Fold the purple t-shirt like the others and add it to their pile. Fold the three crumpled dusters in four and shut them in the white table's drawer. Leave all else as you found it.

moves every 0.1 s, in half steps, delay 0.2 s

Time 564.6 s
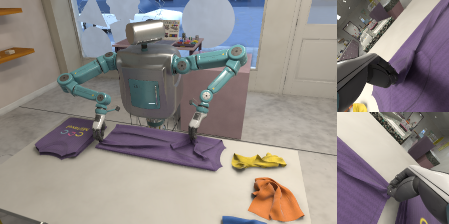C529 R399691533500600500467500406000t516544622i521555625m504553624e343629591 L528684518500600500551500586000t517451621i522442626m505456621e590591569

R502508504 L504522512500506500500
R502508504 L504522510
R502508504 L504520508500504500500
L502512506
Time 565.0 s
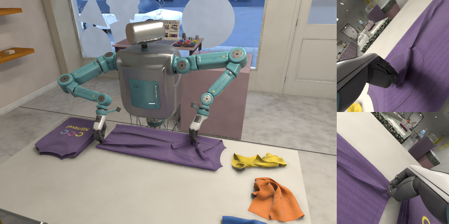C529 R399693534500600500467500406000t516544622i521555625m504553624e344630592 L529690521500600500555500584000t517450621i522442626m505456621e591595569

R500502500
hold
hold
hold
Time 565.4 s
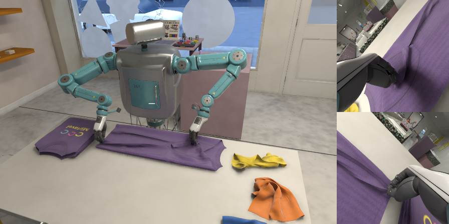C529 R399694534500600500467500406000t516544622i521555625m504553624e344631592 L530692522500600500556500583000t517450621i522442626m505456621e591596569

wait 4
R500502502502500498500t503525487i498480490m500492496 L502502502502502498500t502480489i498523490m500500499
R502504504506500498500t502512495i499489495m500497498 L502504504504502498500t501492496i498515494m500495502
R502504504508500498500t500496501i499501500m500504501 L502504504504502498500t499508502i500504498m500488504
R502504504506500498500t500492502i500503500m500505501 L502504504504502496500t499513503i500501499m500488505
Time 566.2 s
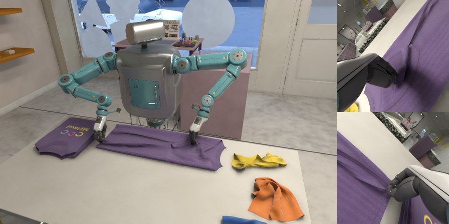C529 R399694535501600501467501406000t515544622i521555625m504553624e344631592 L530692522500600501556499583000t516451621i521442626m505456620e591596568

R502502504504500498500t500486502i499507500m500509501 L500502506504504496500t499519504i500497499m499488504
R500502506504500498500t500490502i500504500m500504501 L500502506i500500499m499491503
R500500506504500498500t500491500i500507500m500506500 L502500506502502498500t500511501i500495500m499492501
R502500506504500498500t500498500i500502500m500502500 L502500506504502498500t500501500i500499500m500496501
